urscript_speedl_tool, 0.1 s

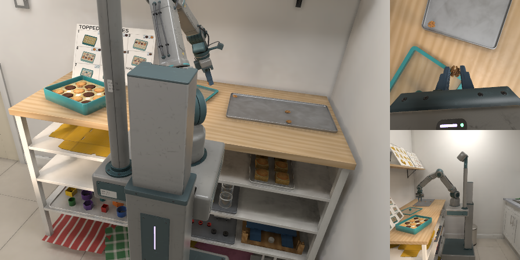R 102 511 1332, 35 93 7, 19 0 -98, 21. Base. Camera 630, 3 50 86, 100 -6 0

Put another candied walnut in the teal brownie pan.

speedl(in_tool([-0.264, -0.031, -0.100, -0.06, 0.00, 0.17]), a=5)
rq_move(213)
set_base([0.000, 0.000, 0.00])
